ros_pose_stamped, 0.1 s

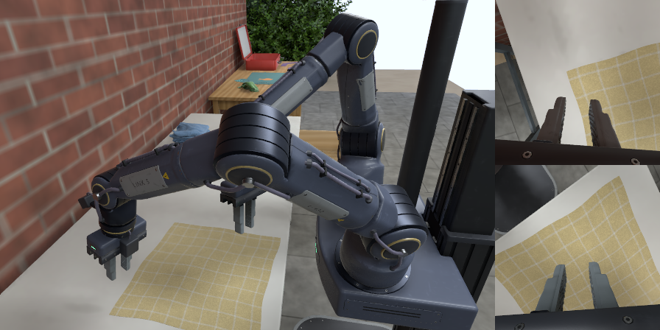R 351 136 986, 0 14 -99, 48 87 12, 26. L 609 272 937, 22 -1 -97, -36 -93 -8, 26. Base. Camera 214 729 1457, 19 -87 -46, -98 -19 -3
right_pose: {position: {x: 0.3515, y: 0.1364, z: 0.9858}, orientation: {x: -0.247, y: -0.966, z: -0.068, w: 0.017}}
right_gripper: {position: 0.0258}
left_pose: {position: {x: 0.6092, y: 0.2722, z: 0.9375}, orientation: {x: -0.976, y: 0.187, z: -0.111, w: 0.018}}
left_gripper: {position: 0.0264}
base: {forward: 0.0000, left: 0.0000, turn_left: 0.000}

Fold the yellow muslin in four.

right_pose: {position: {x: 0.3416, y: 0.1725, z: 0.9715}, orientation: {x: -0.192, y: -0.979, z: -0.071, w: 0.022}}
left_pose: {position: {x: 0.6171, y: 0.2739, z: 0.9270}, orientation: {x: -0.984, y: 0.140, z: -0.107, w: 0.013}}
base: {forward: 0.0002, left: 0.0002, turn_left: 0.000}
